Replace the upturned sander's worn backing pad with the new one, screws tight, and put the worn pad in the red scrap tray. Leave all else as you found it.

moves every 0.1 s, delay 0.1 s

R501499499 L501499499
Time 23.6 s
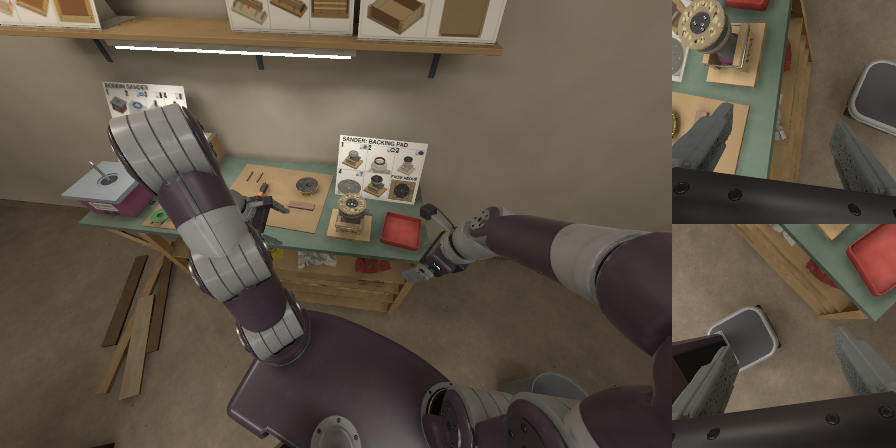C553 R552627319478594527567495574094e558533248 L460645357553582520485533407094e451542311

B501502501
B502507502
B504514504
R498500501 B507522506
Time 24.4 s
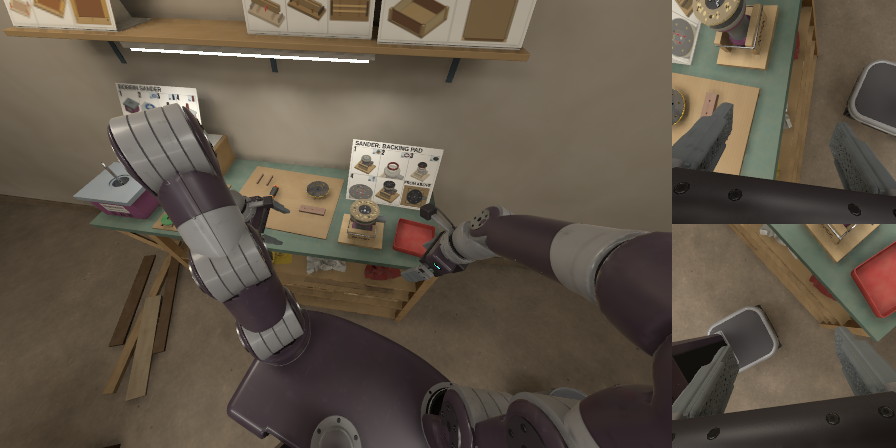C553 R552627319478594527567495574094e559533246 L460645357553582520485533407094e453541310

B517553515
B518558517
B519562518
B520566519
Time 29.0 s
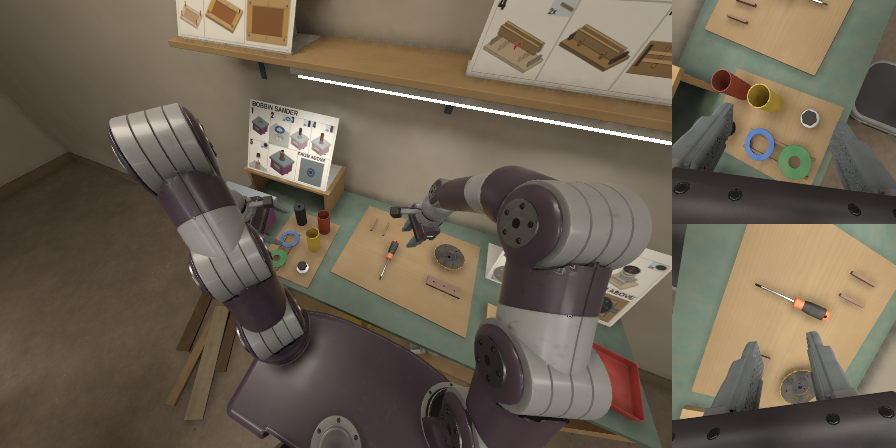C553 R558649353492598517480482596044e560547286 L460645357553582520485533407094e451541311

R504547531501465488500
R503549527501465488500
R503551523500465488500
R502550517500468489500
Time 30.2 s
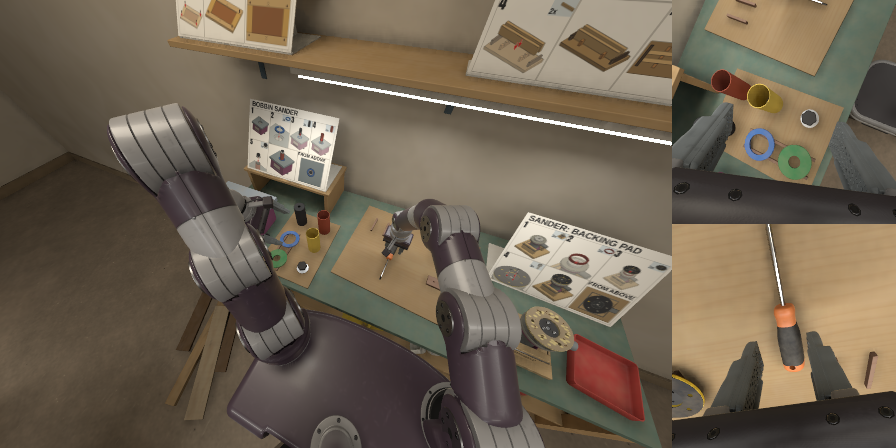C553 R560698371508598515411500545044e557589316 L460645357553582520485533407094e451541310

hold
hold
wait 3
R501498498
hold
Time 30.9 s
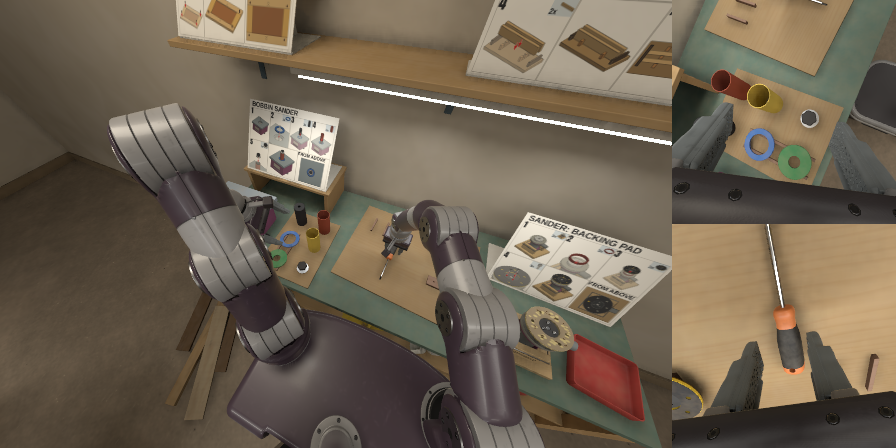C553 R560699371508599515411500545044e556590316 L460645357553582520485533407094e451541310

hold
R501499498
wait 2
R500502499
R499506498
R499512498
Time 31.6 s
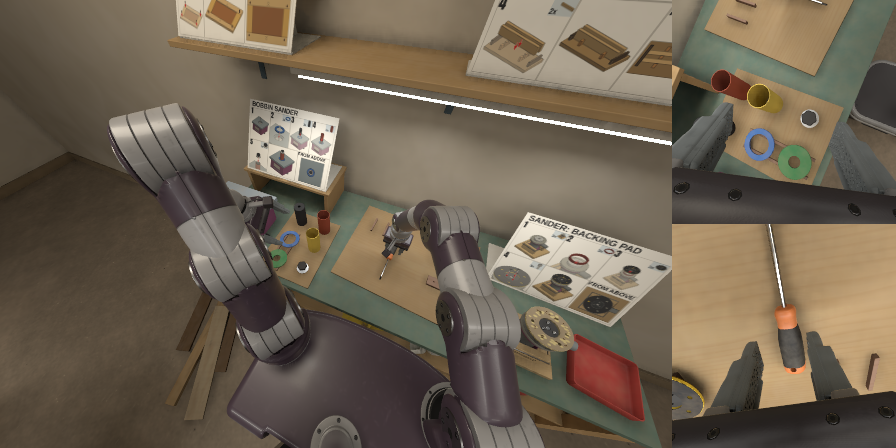C553 R560699371508599515411500545044e557590316 L460645357553582520485533407094e451541310

R498516498
R498520497
R498520497501501500500
R499517497
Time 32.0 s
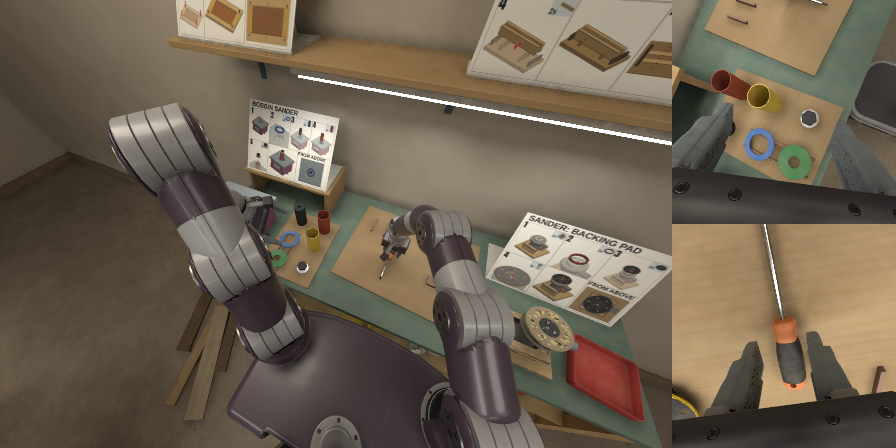C553 R559706371508599515411500545044e556595317 L460645357553582520485533407094e451541310

R499513498
R500510498
R500508499
R500507499
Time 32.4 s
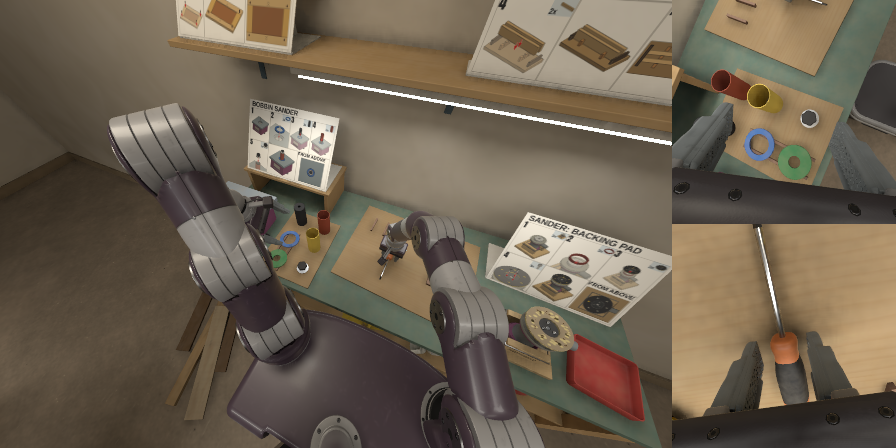C553 R558713370508598516411500546044e556601318 L460645357553582520485533407094e451541310

R500506500
R501504499
R501502498
hold
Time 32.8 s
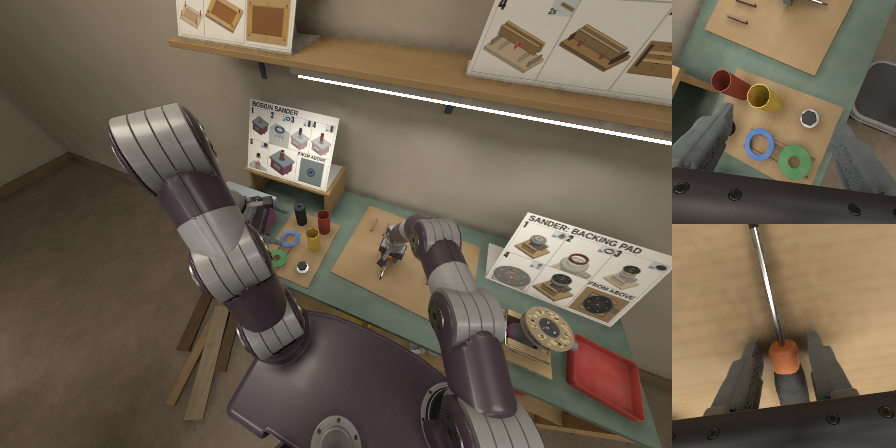C553 R558716370508598516411500546044e556604319 L460645357553582520485533407094e451541310

hold
R500499499500500500460
R500499499500500500460
R500499499500500500461
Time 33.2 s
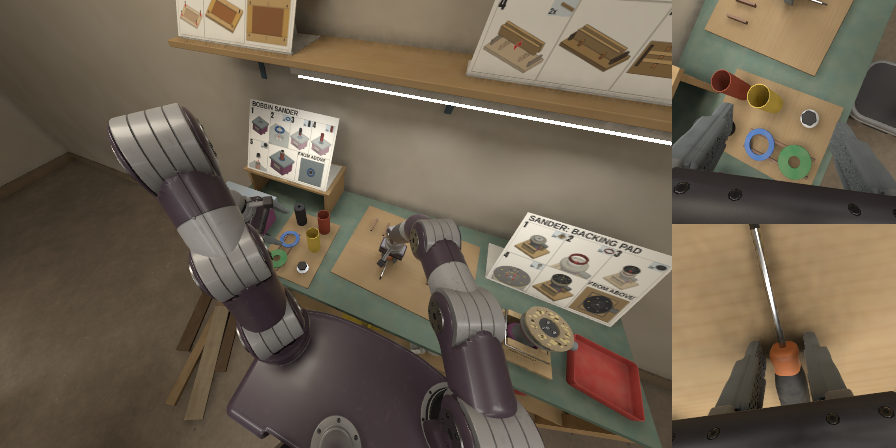C553 R558716370508598516411500546027e556604319 L460645357553582520485533407094e451541310

hold
R501498499
R501495499
R501491499
R500483499
R500476498
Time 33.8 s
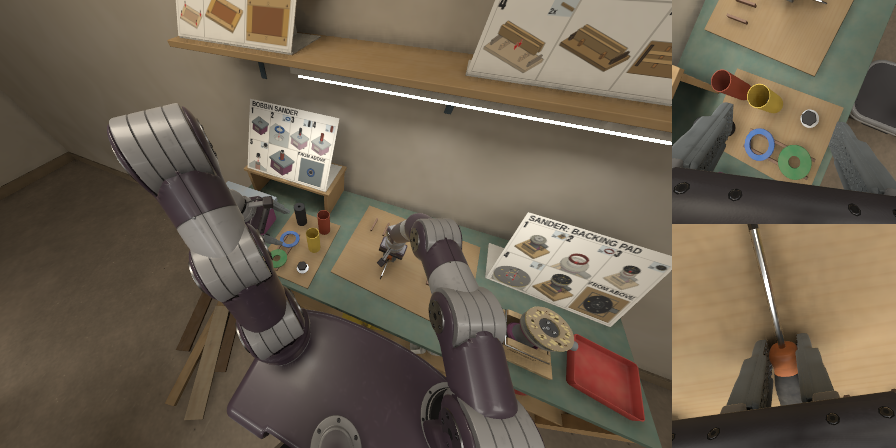C553 R558714370508598516411500546027e556602318 L460645357553582520485533407094e451541310

R500471499
R501473499
R501480499
R501487499
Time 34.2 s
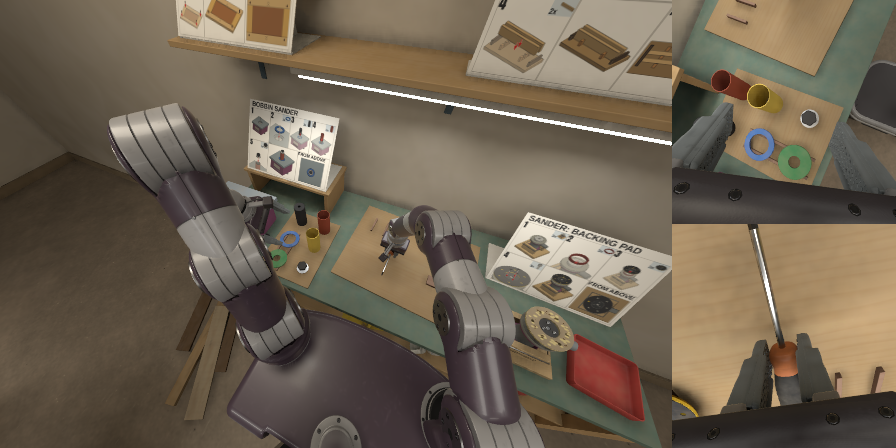C553 R558704370508598516411500546027e556593317 L460645357553582520485533407094e451541310

R500493499
hold
hold
hold
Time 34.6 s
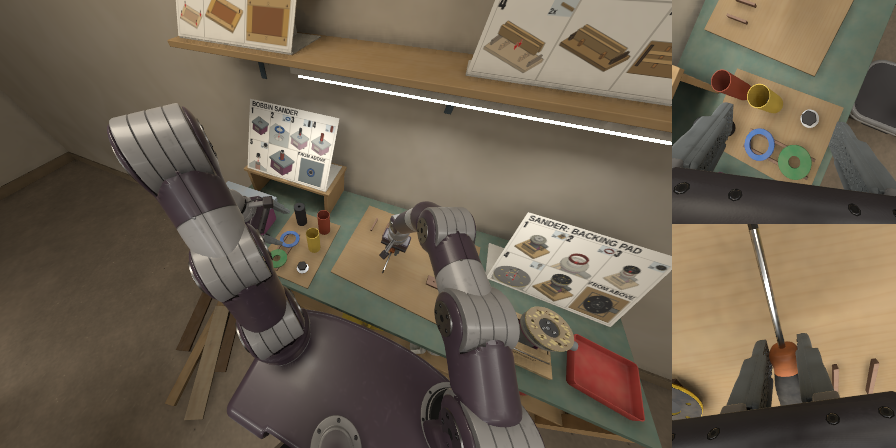C553 R558701370508598516411500546027e556591316 L460645357553582520485533407094e451541310

R501497498 L500497498
R501491498e500492502 L501491498e500493501
R501483499e500484502 L501483498e499484501
R500476499e500478501 L500476499e500478501
R500472499e500475499 L500472499e501476498
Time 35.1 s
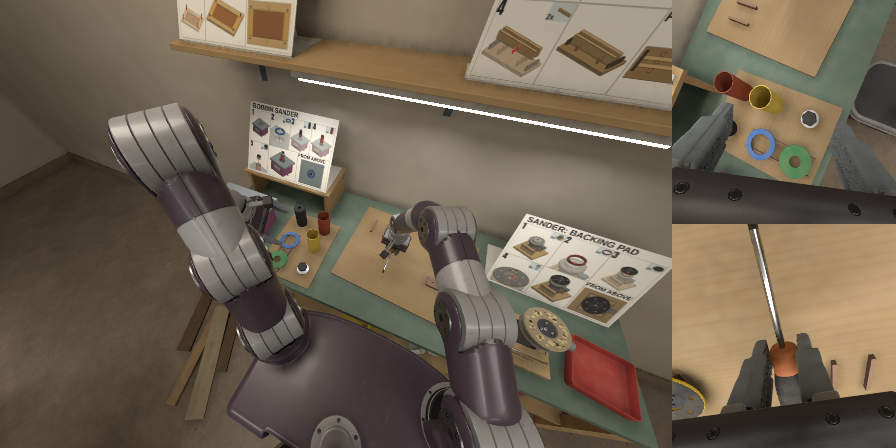C553 R559700370508598515411500546027e556590316 L460645357553582520485533407094e452541310

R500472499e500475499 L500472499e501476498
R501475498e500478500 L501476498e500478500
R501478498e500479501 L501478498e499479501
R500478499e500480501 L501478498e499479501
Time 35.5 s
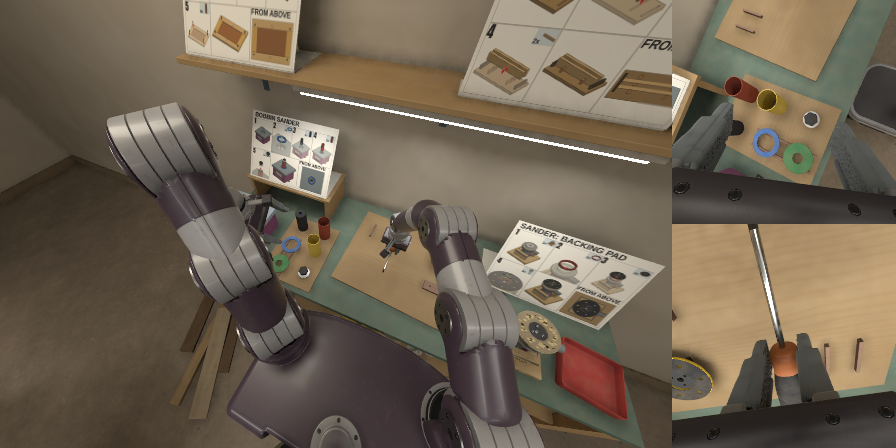C553 R558699370508598516411500546027e556589316 L460644357553582520485533407094e452541309

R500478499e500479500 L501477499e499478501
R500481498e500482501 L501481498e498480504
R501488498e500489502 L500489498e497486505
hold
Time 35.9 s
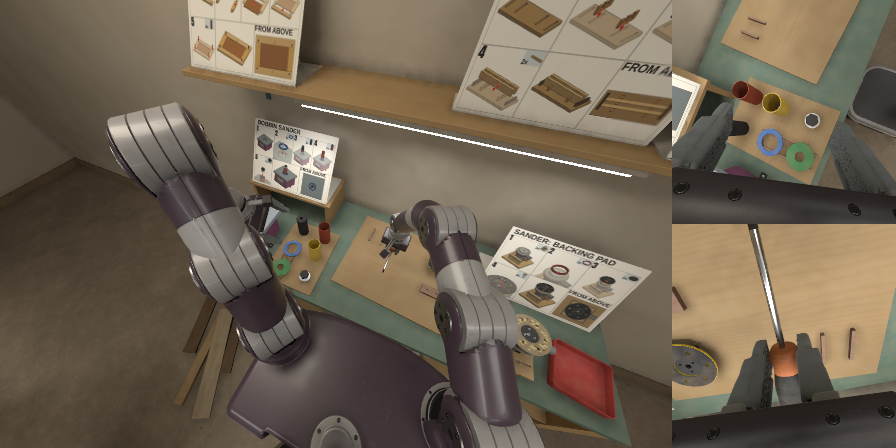C553 R558700370508598515411500546025e556590316 L460644357553582520485533407094e452541310

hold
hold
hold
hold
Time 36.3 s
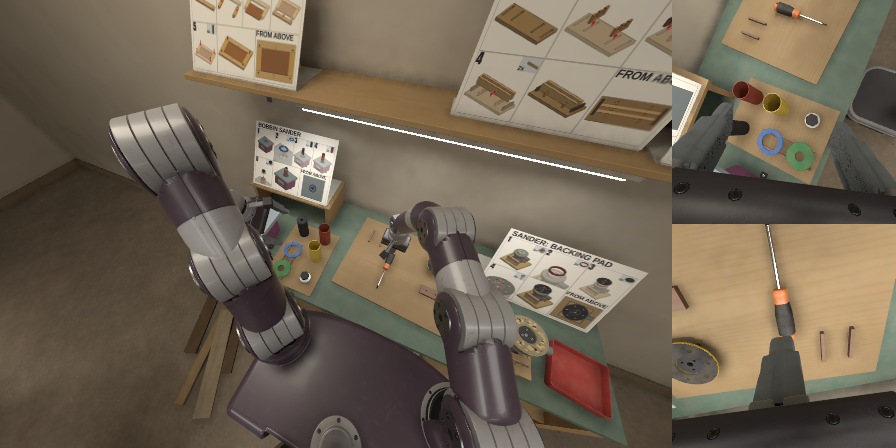C553 R559701370508598515411500546000e556591316 L460646357553582520485533407094e451542310

hold
hold
R500503499500500500540
R501508499499500500540
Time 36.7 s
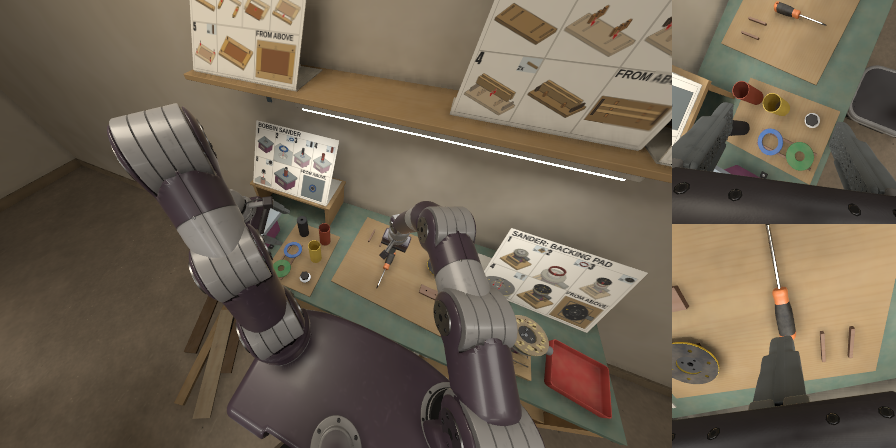C553 R558701370508598516411500546000e556591317 L460646357553582520485533407094e451542310

R501517498499500501531
R501524498498501501500
R501532498498501502500
R501536499498501502500
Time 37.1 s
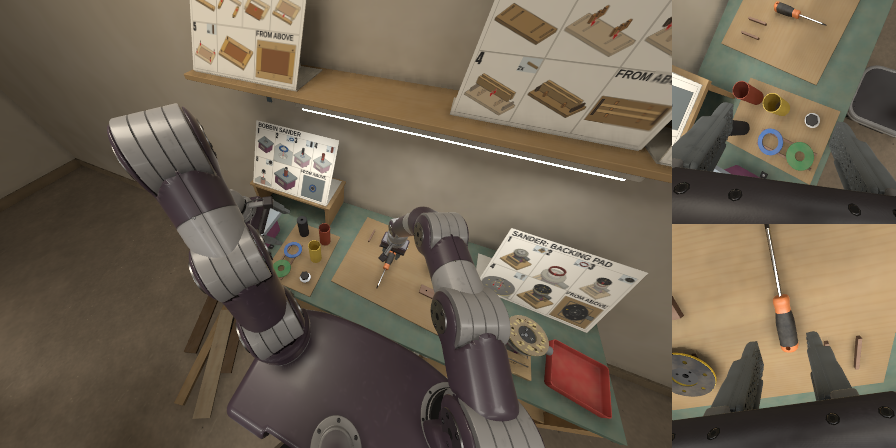C553 R559709370507599513412501547044e556597318 L460646357553582520485533407094e451542310

R501534499498501502500
R501527499
R501518499499500501500
R501510499
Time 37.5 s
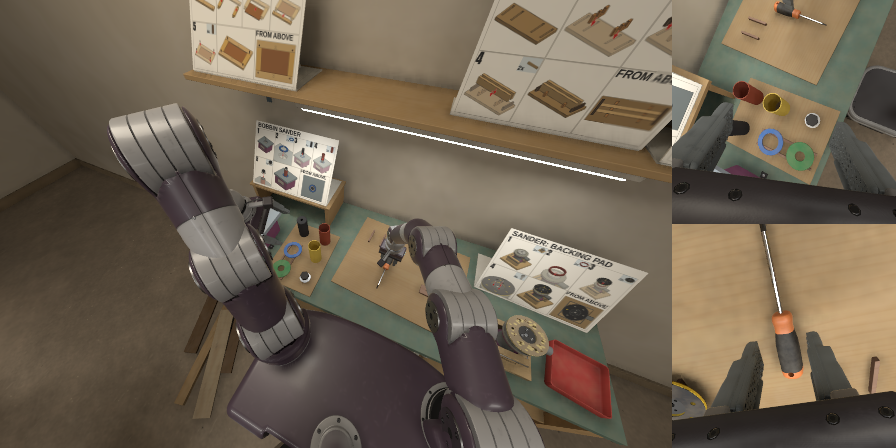C553 R559723370505599509412500548044e557611319 L460646357553582520485533407094e451541310

hold
hold
R500499499
hold
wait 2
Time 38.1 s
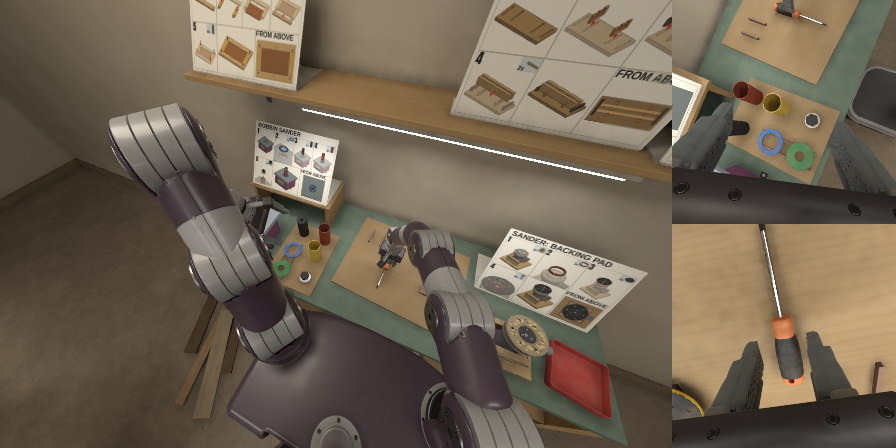C553 R559725370505599509412500547044e557615320 L460646357553582520485533407094e451542310

R501501498
R501505498
R500510498
R500514499
R500518498
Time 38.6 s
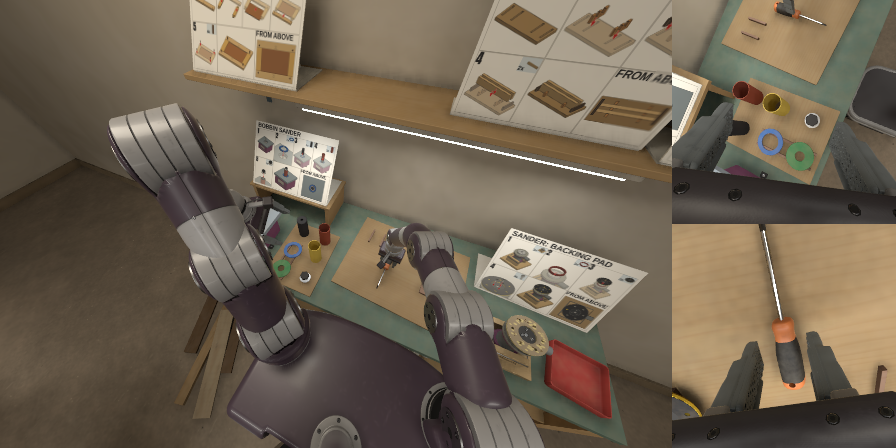C553 R559727370505599509412500547044e557617320 L460645357553582520485533407094e451542310

R500518499
R500515499
R500511499
R501509499
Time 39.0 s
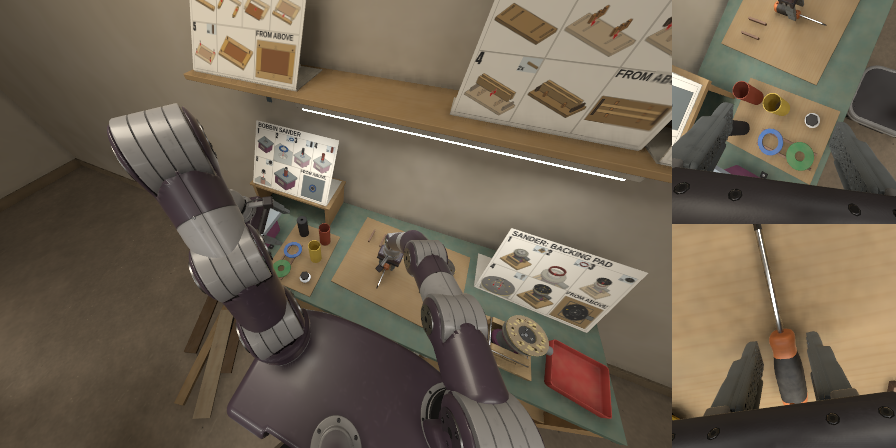C553 R559735370505600509412500547044e557625319 L460646357553582520485533407094e451541310

R501508498
R500507499
R500506499
R500504499
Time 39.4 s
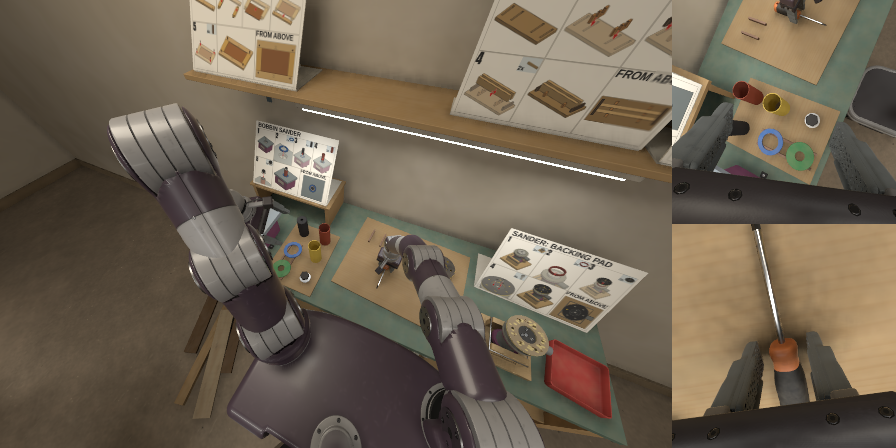C553 R559739370505600509412500547044e557630318 L460645357553582520485533407094e451542310

R501502499
R501500499
hold
hold
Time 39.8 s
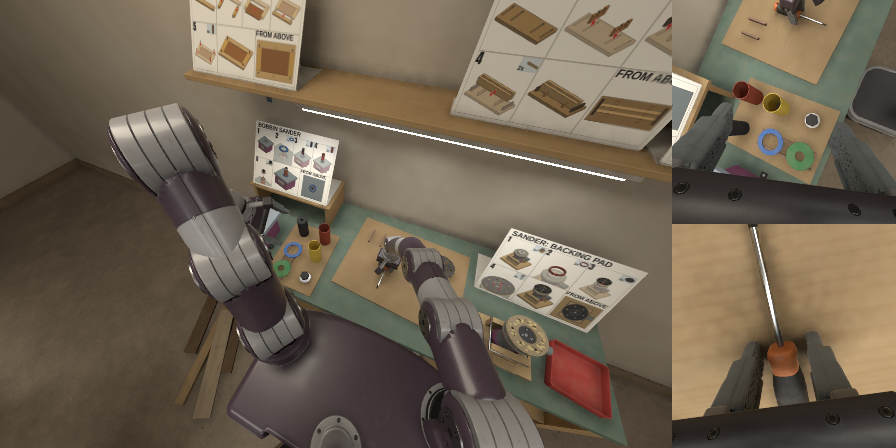C553 R559740370505599509412500547044e557632317 L460646357553582520485533407094e451542310

R500499499500500500460
R500499499500500500460
R500499499500500500462
hold
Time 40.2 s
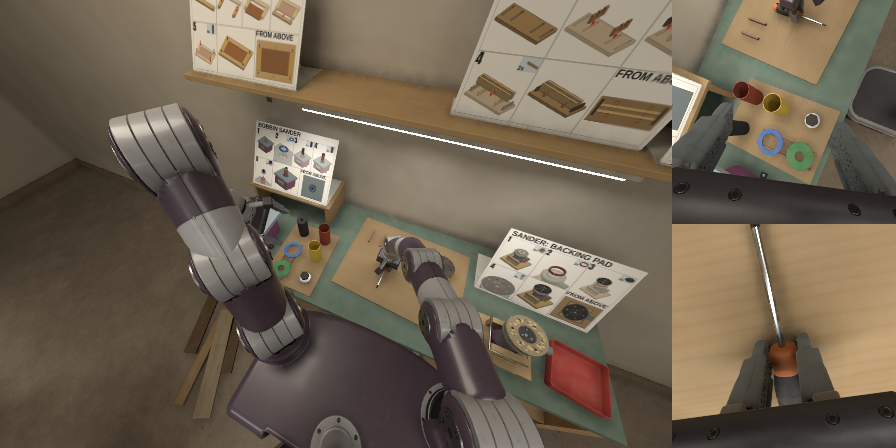C553 R559740370505599509412500547027e557632317 L460646357553582520485533407094e451542310

hold
R500496498
R500491498
R501482499
R501475499
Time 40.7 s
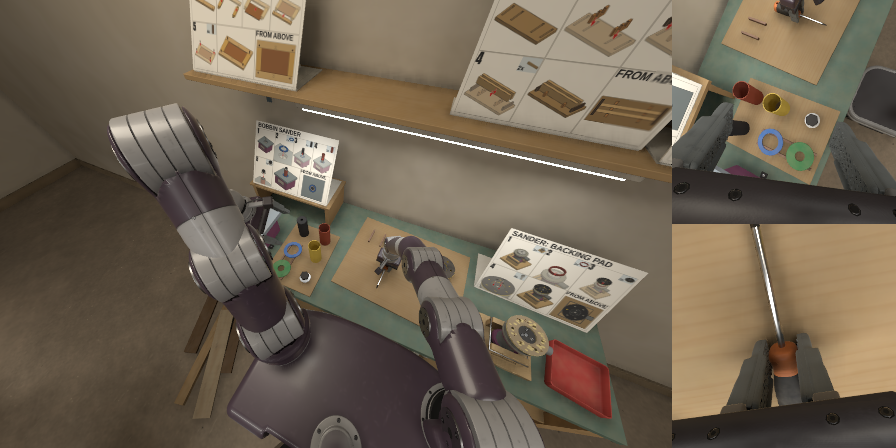C553 R559739370505599509412500547027e557630318 L460646357553582520485533407094e451542310

R501471498
R500473498500500500500
R500479499
R500486499
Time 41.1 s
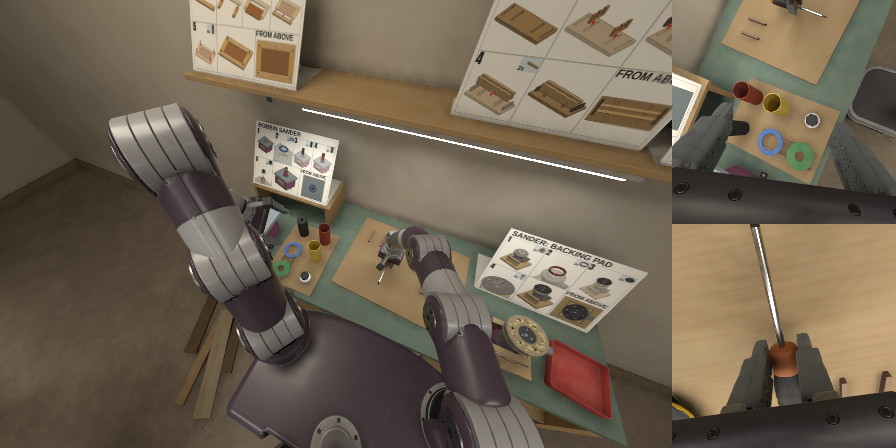C553 R559728370505599510412500547027e557618319 L460646357553582520485533407094e451542310

hold
R501497499
hold
hold
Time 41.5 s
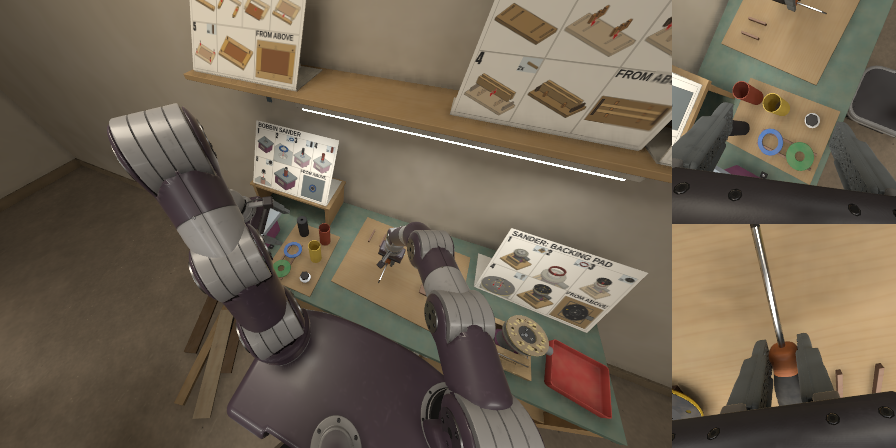C553 R559725370505599509412500547027e557615319 L460646357553582520485533407094e451542310

R500496498 L504499499502503500472
R500492498 L509499499504508501500
R501486499 L518500500508516501500
R501480498 L525500501512522501500
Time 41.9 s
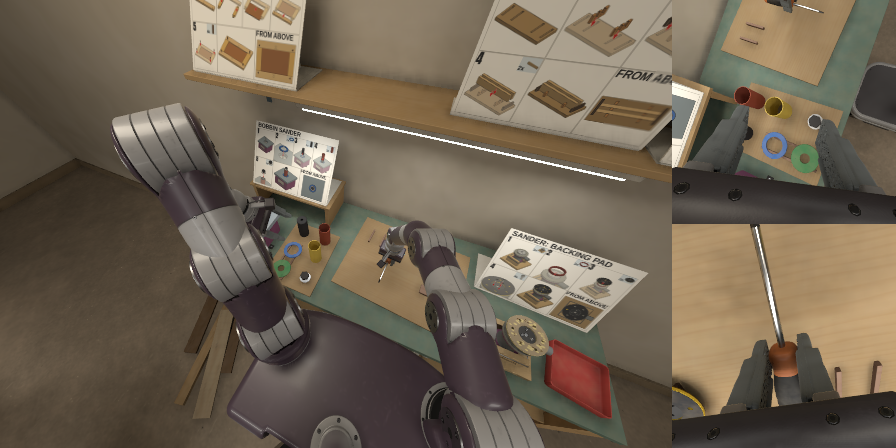C553 R559723370505599509412500547027e557613319 L462646357554582519477536410066e452542311

R502476495499498501500 L532500501516528501500
R504475491497494501500 L537499500519533502500
R508476483495489503500 L539499498520535501500
R511478475493484505500 L539500496520534500500
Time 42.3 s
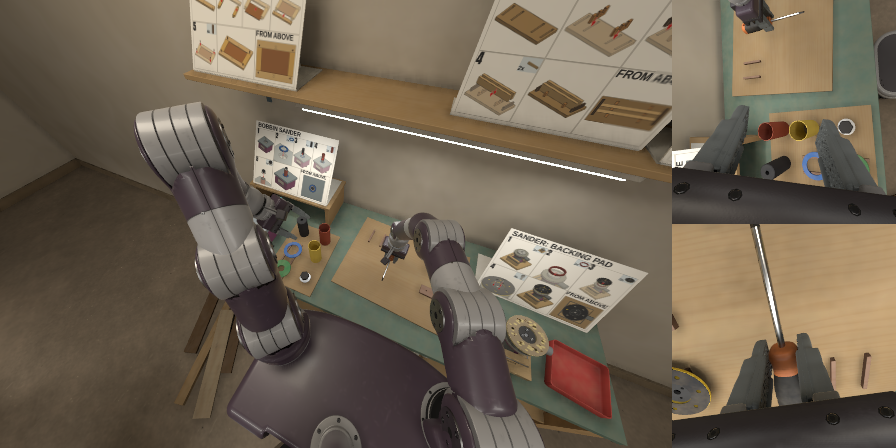C553 R560714368503600507409500542027e558604319 L476646358559579514443553438066e456542313

R512480468493478508500 L538500494521534499500
R511481463493474511500 L538500493522534499500
R509481461495472513500 L538500491522534498500
R506480462497472514500 L538500489522534498500
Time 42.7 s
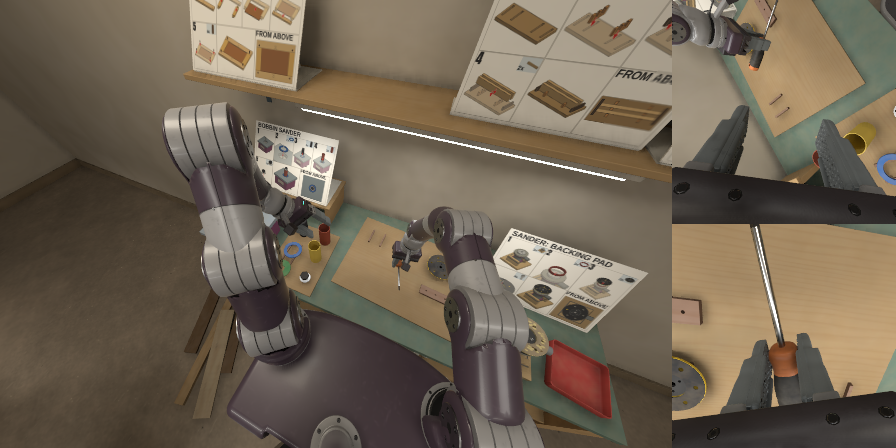C553 R564706355490600498401491511027e565593316 L491647356565576506425565490066e461543316

R503479463500472516500 L537500487522533497500
R500477464503473517500 L536500485522533496500
R498476467507473517500 L535500484523533495500
R496476469510474517500 L534500483523532495500
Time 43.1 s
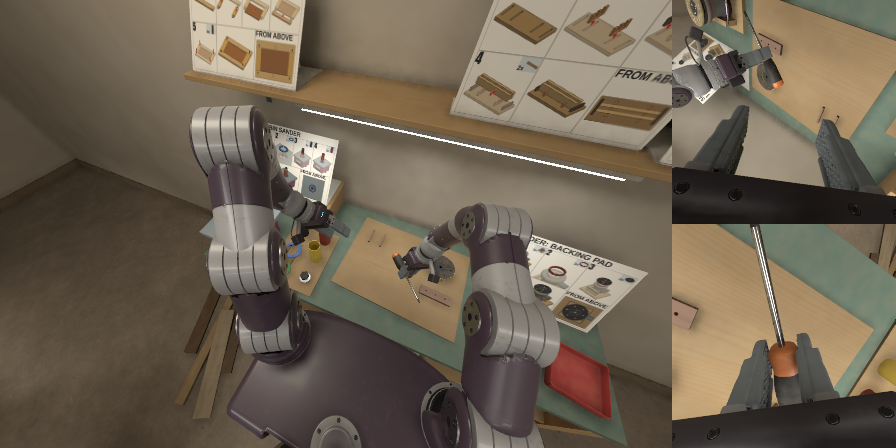C553 R565697341471595493409470472027e573583311 L506647352569573497436562546066e468545319

R494475471514475517500 L534500480523532494500
R493474473517476517500 L533501478523532494500
R492474476521477516500 L532501477524532493500
R492475480524479514500 L531500477524531492500
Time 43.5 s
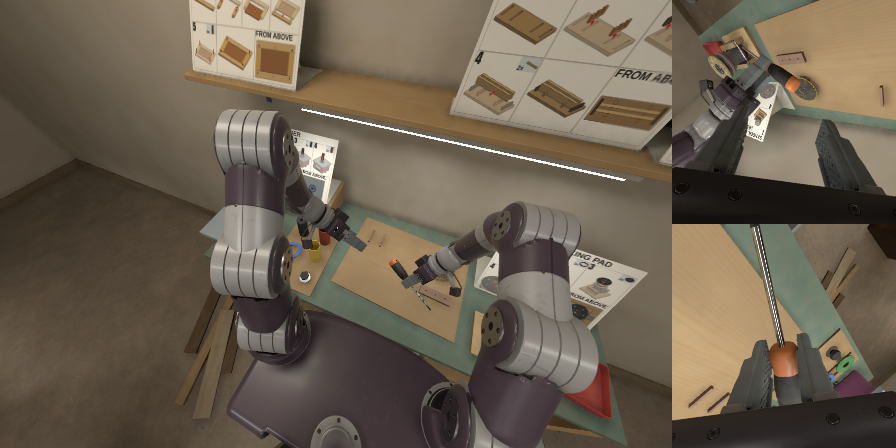C553 R563687330452588499434463435027e580575303 L520648344571570487472544586066e474546319

R493475483526481511500e513485480 L529501476523531491500e517504501
R494476486527483508500e511486481 L526501475522530491500e516504501
R495480490525486505500 L523503477519525492500e515504501
R496485492520490503500 L521505480515519493500
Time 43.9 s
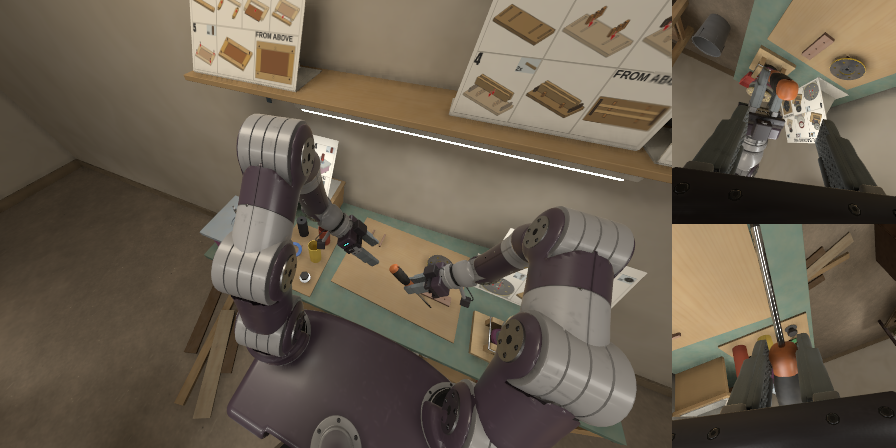C553 R560677324438577515459485410027e585568294 L532649335571567478517514598066e481548319

R497490495513494502500 L520509484510513495500
R498495497507496501500 L521514487505507497500
R499498499503498500500 L524519489
L526522490
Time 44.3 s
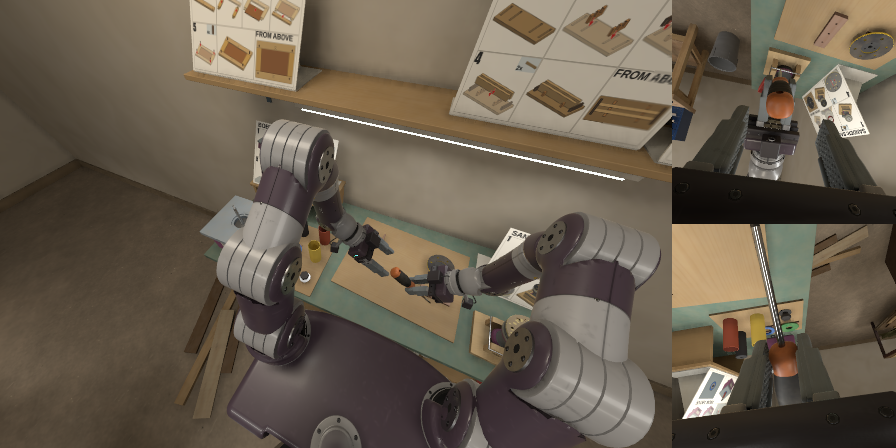C553 R559674322435573523467500406027e587566290 L541654329571565474534500594066e488551320

R500499499 L524522490
L520519491
L514513493
L508507495
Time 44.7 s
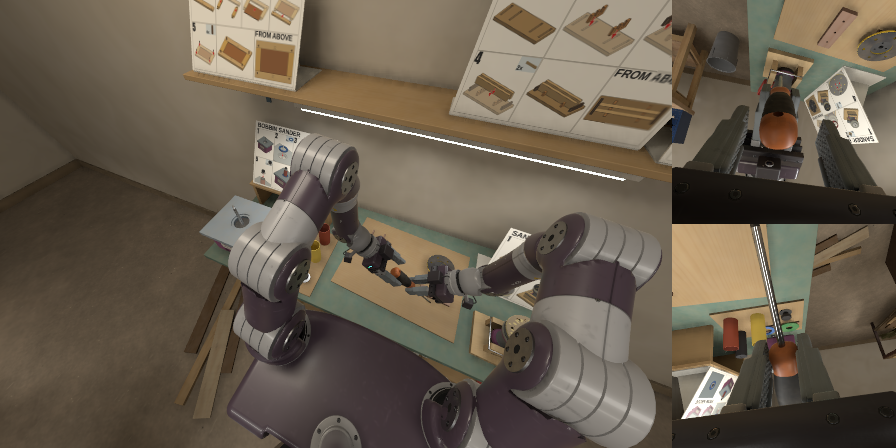C553 R559674322435573523467500406027e586566289 L551663325571565474534501594066e497558322

L503503498
hold
hold
hold
hold
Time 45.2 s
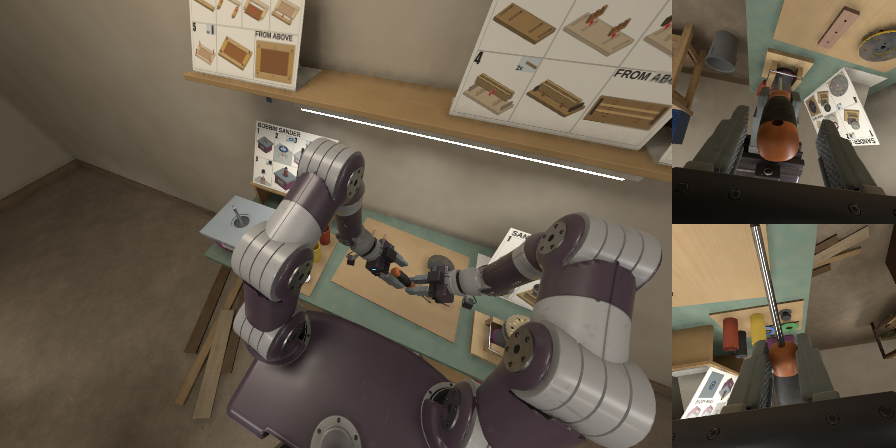C553 R559674322435573523467500406027e586566289 L552664325571565474533500594066e500560323

hold
L499499498
R498499499 L499498498
hold
L499499499
hold
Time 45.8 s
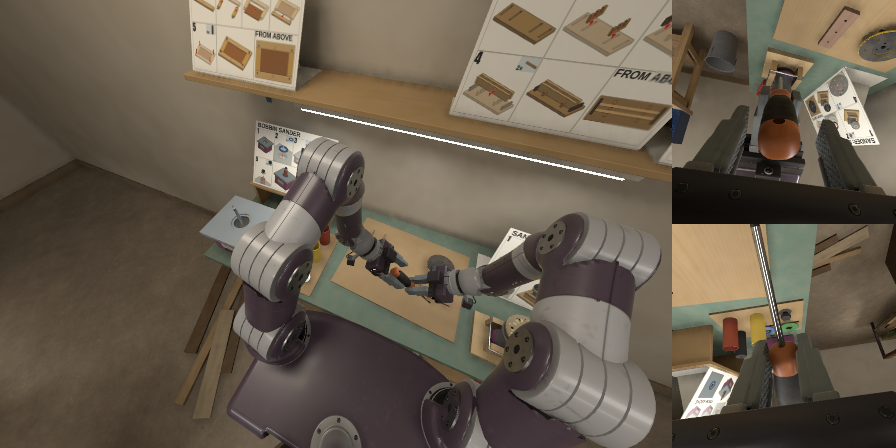C553 R559674322435573523467500406027e586566290 L552664324571565474533500594066e499560323

hold
L499501498500500499476
L500503497
L500505495
L501507494
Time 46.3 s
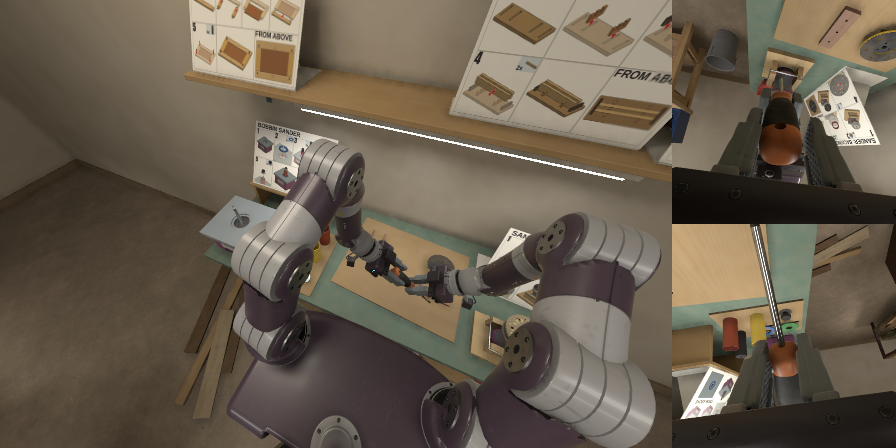C553 R559674322435573523467500406027e586566290 L552665324572565474533500594042e500560323

L501506494
L500504495
Re500500501 Le499502497
hold
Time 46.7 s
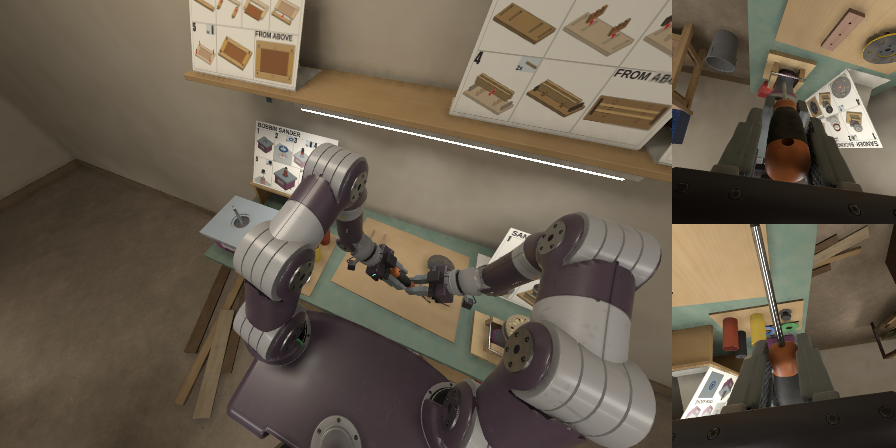C553 R559674322435573523467500406027e586566290 L553668322572565474533500594042e501562323

hold
L499499499500500500460
L500500500500500500460
L499500498500500500467
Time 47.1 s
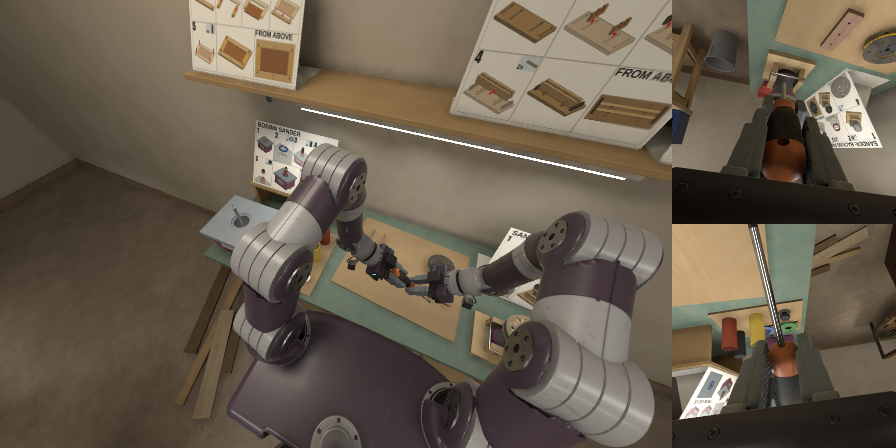C553 R559673322435573523467500406027e586566290 L553667322572565475533500594033e501562323

hold
hold
hold
R500499500500501500524
hold
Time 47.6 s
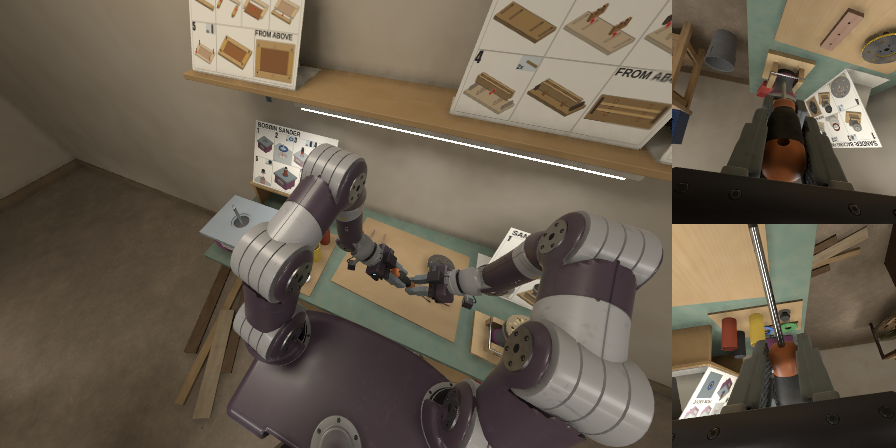C553 R559673322435573523467500406027e586566290 L553667322572565475533500594033e501562323

hold
R499499499
R500498498
R502496498
R506492497
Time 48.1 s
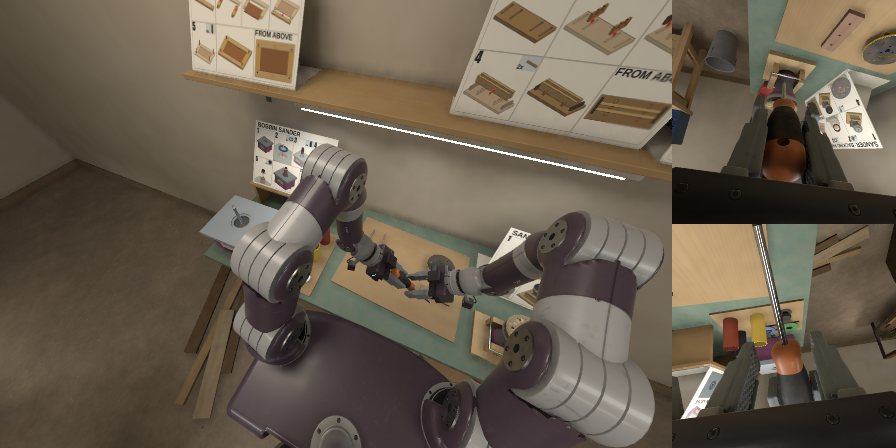C553 R559673322435573523467500406051e586565289 L553667322572565475533500594033e501562322

R510487495
R514483493499502501500
R517481492496505501500 L500499499500501500500
R517481492492511502500 L500498496498502501500
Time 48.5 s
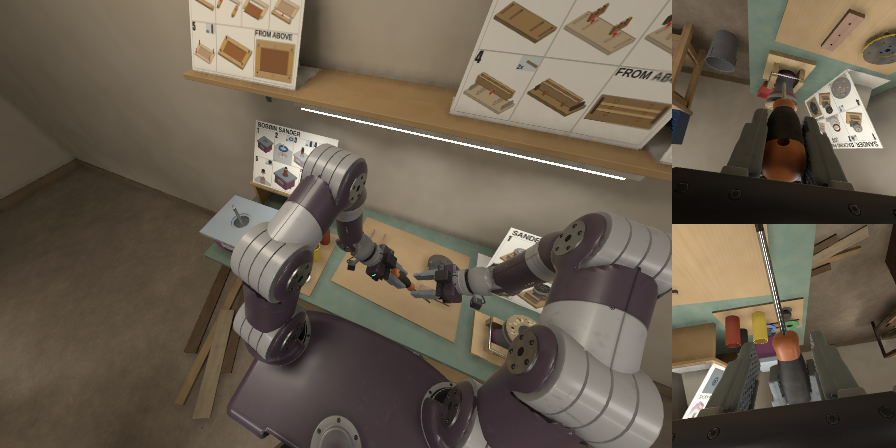C553 R564668320435573524465500406051e588562286 L553667322572565475533500594033e501562322

R517485493486519504500 L499496492496504503500
R516488493481527506500 L497494488494506506500
R515491492477533508500 L494493486492508510500
R514493492475537510500 L490494488493509515500
